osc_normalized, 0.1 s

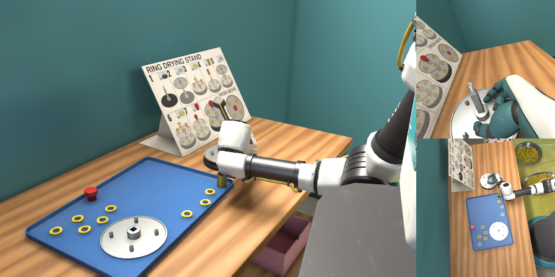R 465 -558 44, 62 -40 -67, -53 -85 1, 23, tips 15 20 124, 15 73 125, 6 43 72, -10 40 62, -22 39 57. Base. Camera 137 380 502, 36 -85 -39, -92 -39 0

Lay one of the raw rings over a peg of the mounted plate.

[-0.029, 0.050, 0.038, 0.000, 0.000, 0.000, 0.51, 0.000, 0.000, 0.000, 0.000, 0.000, 0.000, 0.000, 0.000, 0.000, 0.002, -0.001, 0.009, 0.000, 0.000, 0.000, 0.000, 0.000, 0.000]
